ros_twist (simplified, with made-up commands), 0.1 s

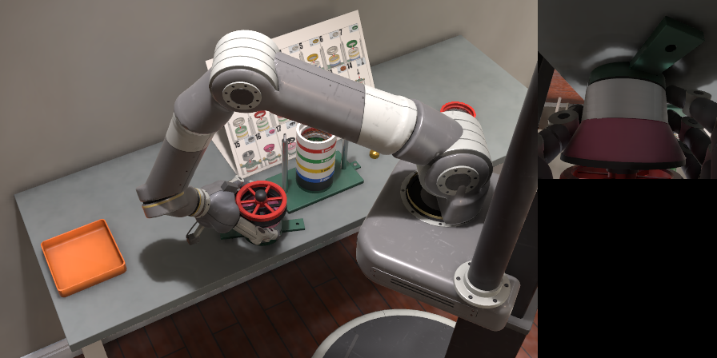R 435 17 49, -43 -62 -65, 83 -56 0, 84, tips 0 -57 175, 30 48 178, 0 50 178, -30 51 178. Base. Camera -72 879 1235, 33 -60 -73, -88 -47 -2

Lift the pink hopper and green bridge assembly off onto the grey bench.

twist: {linear: {x: 0.000, y: 0.000, z: 0.000}, angular: {x: 0.00, y: 0.00, z: 0.00}}
gripper: {position: 0.069}
thumb: {thumb_x: 0.000, thumb_y: 0.000, thumb_z: 0.000}
index: {index_x: 0.000, index_y: 0.000, index_z: 0.000}
middle: {middle_x: 0.000, middle_y: 0.000, middle_z: 0.000}
ring: {ring_x: 0.000, ring_y: 0.000, ring_z: 0.000}
cmd_vel: {linear: {x: 0.000, y: 0.000}, angular: {z: 0.00}}
